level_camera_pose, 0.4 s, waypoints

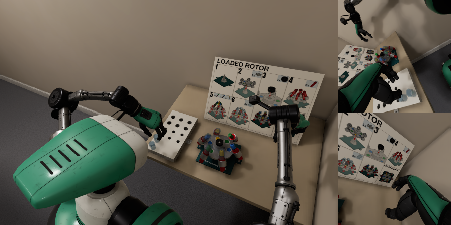R 320 659 463, 0 100 0, 76 0 65, 59, tips 15 10 124, 24 83 126, 6 84 125, -10 40 66, -21 39 59. L -151 710 535, 1 100 7, -95 -1 33, 27, tips 15 -26 124, 24 -68 126, 6 -68 125, -10 -40 66, -21 -39 59. Base. Camera 806, -9 73 67, 99 12 0
R580665366500600500576500565059t500500500i500500500m500500500r500500500l500500500 L462678384501600507405499533027t500500500i500500500m500500500r500500500l500500500 B500500500

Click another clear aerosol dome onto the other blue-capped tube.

L456686384500600501406499533027m500500501l500500499
